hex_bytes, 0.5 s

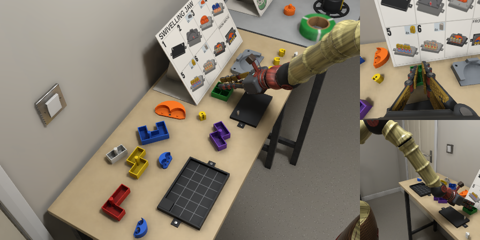R 117 959 996, -65 57 50, 60 0 80, 11. Base. Camera 1014, -4 75 65, 100 5 0

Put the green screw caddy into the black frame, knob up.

A496F75EE800800800FFF800800800
